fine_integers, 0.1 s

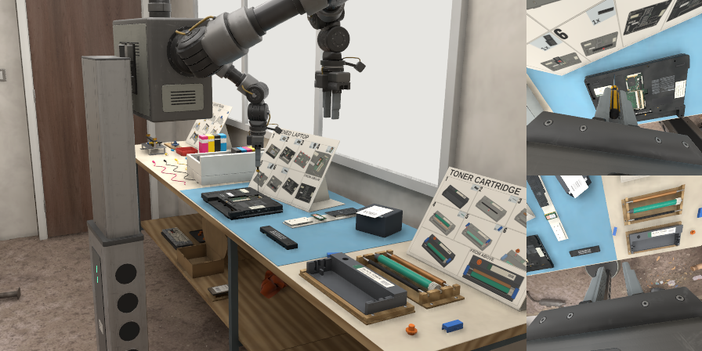R 449 -291 1241, 0 0 -100, -1 -100 0, 30. L 565 367 956, 0 0 -100, -49 -87 0, 14. Base. Camera -498 -1609 1457, 47 85 -24, 88 -48 0
44888,-29081,124123,31405,-80,16,2990,56509,36745,95646,-30371,7934,60,1365,0,0,0

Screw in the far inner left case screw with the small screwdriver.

44925,-29061,124155,31407,-79,16,2990,56477,36886,95529,-27294,15531,-81,0,0,1,-3
